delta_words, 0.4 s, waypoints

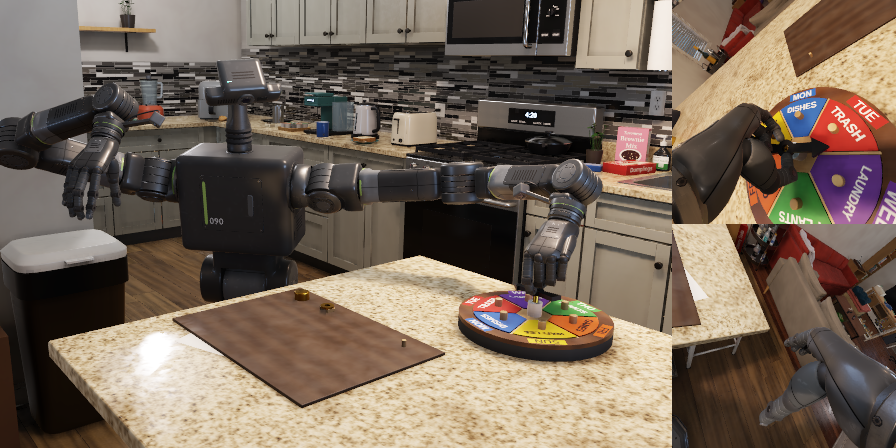R -465 291 1329, 0 100 0, -20 0 -98, 96, tips 15 -12 123, 21 106 124, 4 106 125, -13 107 122, -28 104 102. L 374 412 1179, 0 100 0, 64 0 77, 10, tips 18 -29 107, 18 -63 108, 6 -45 63, -10 -43 56, -22 -42 51. Base. Camera 484, 0 23 97, 100 -1 0

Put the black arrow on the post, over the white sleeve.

R left 1 down 1 near 1 tipaway 0 L down 10 tipaway 0 close 10t498497498i501505497r500500500l501501501 B500500500
